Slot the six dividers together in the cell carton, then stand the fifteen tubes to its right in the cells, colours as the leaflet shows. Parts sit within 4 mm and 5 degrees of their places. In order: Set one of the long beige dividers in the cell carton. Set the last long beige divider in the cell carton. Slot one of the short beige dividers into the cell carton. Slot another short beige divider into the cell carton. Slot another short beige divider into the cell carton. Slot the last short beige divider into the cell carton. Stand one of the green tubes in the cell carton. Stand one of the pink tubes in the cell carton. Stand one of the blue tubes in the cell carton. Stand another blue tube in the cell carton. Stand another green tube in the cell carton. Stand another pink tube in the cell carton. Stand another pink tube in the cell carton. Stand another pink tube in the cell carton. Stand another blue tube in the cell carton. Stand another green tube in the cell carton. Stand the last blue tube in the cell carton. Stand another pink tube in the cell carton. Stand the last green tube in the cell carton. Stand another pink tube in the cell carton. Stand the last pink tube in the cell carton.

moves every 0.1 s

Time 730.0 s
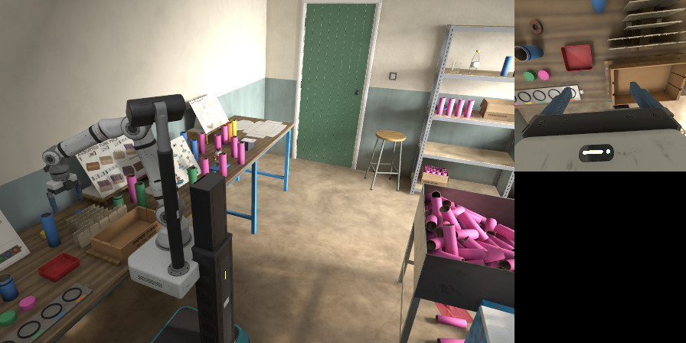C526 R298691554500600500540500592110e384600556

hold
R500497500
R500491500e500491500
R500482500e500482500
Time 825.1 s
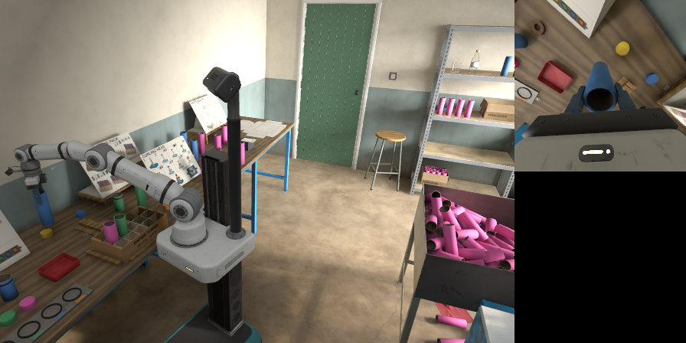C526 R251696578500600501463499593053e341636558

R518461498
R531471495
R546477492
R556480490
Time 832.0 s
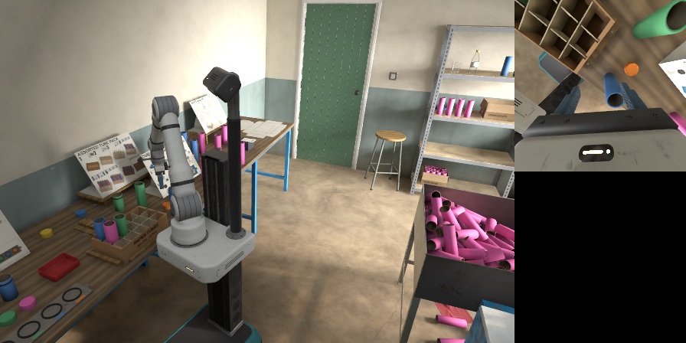C526 R374709636499600500463500593076e409589578

R529507536
R518511523
R509512512
R503508504
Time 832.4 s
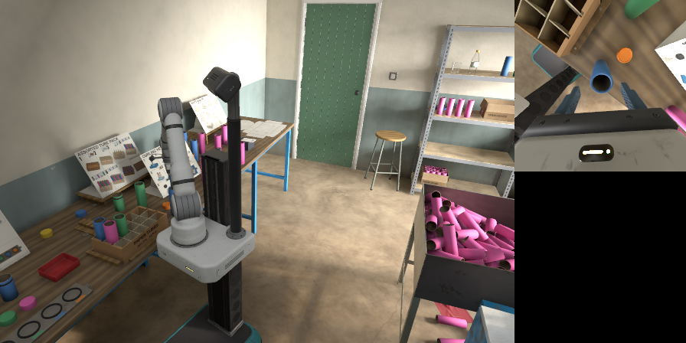C526 R385713650500600500463500593076e411592585

hold
R500500500
hold
R500501500
R500509501
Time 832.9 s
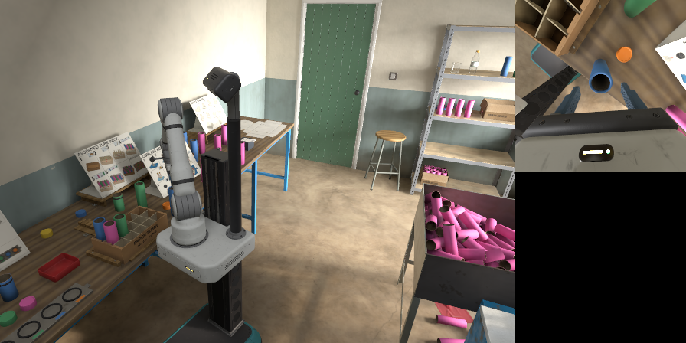C526 R385714650500600501463499593076e411593586

R501518501500500500494
R501528501
R500534500
R500530500
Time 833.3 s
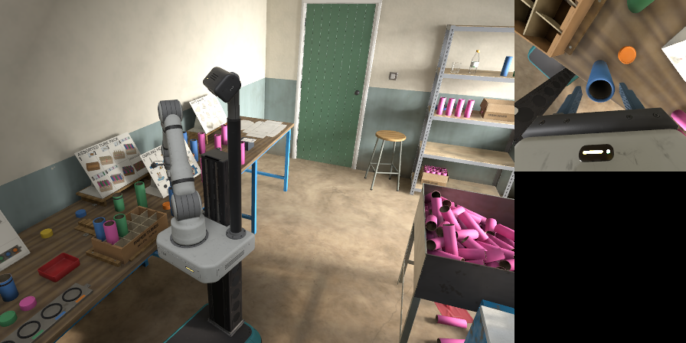C526 R385725650500600500463500593070e408597593

R500521500500500500481
R500510500
hold
R500500500
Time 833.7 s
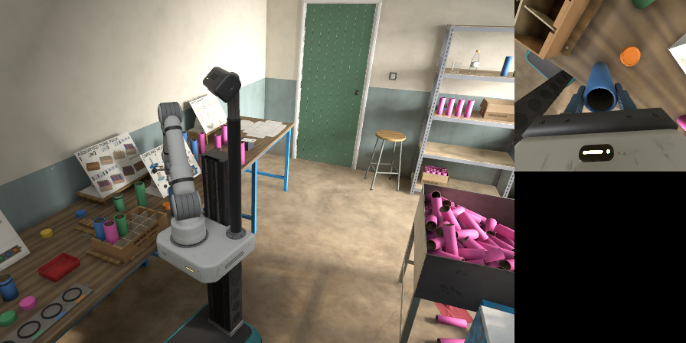C526 R385730650500600500463500593053e407600596

hold
hold
R500499500
R500493500
R500484500
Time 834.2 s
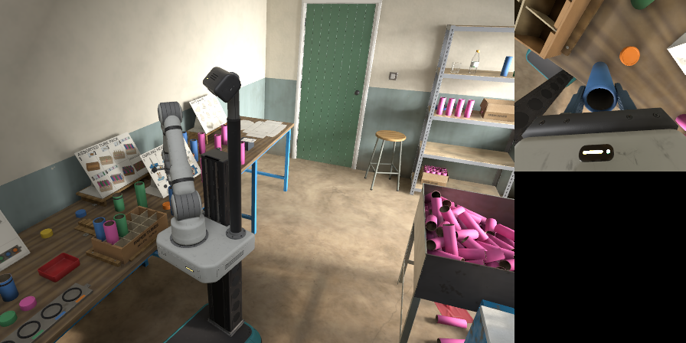C526 R385728651500600500463500593053e407599595

R499469500
R499455500
R500444500
R500438499
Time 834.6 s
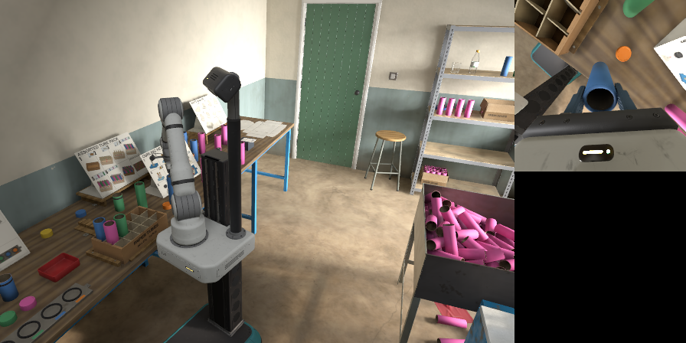C526 R385708650500600501463499593053e411592585

R499441498
R497449493
R492463482
R487474469
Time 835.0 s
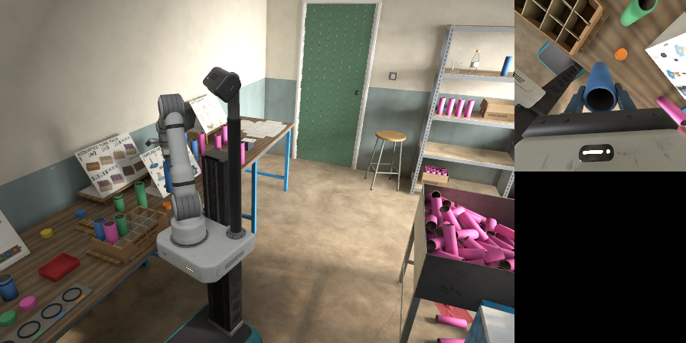C526 R383689645500600501463499593053e415586572

R481481455
R477483446
R475484441
R475484440
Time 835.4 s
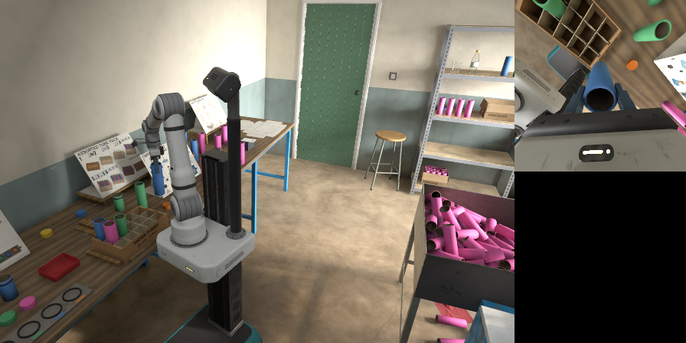C526 R373681622500600501463499593053e419581555

R475484441
R475484441
R474485440
R474485440
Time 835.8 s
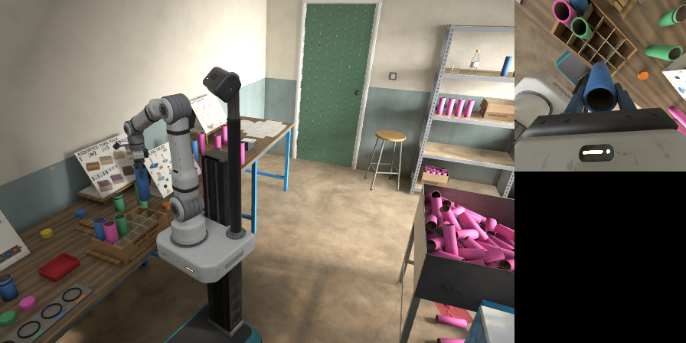C526 R363675596500600501463499593053e427579542

R475486440
R475488440
R474493440
R475498442
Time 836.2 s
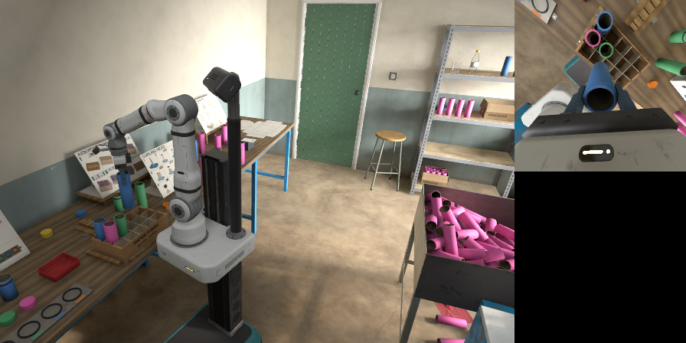C526 R353671570500600502463499593053e433579538

R479504451
R484510462
R489520476
R494528488
